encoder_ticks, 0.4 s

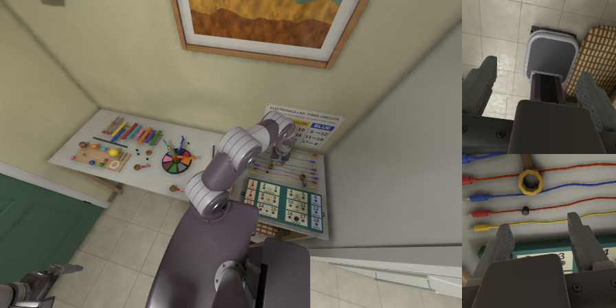R joints 123 50 40 58 0 32 -38, -186 -570 113, 0 0 -100, -100 -8 0, 65. L joints -4 20 19 106 0 35 4, 422 159 313, 0 0 -100, 0 -100 0, 94. Torso joints 841. Base. Head -75 58. Camera -43 -69 923, 14 -51 -85, -97 -26 0
3447,2621,2506,2704,2052,2408,1618,65,1997,2272,2261,3259,2048,2449,2099,94,841,0,0,2048,1195,2707

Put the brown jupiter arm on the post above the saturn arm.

3407,2812,2410,2551,2057,2466,1654,28,1996,2272,2261,3259,2048,2449,2100,94,841,0,0,2048,1196,2707
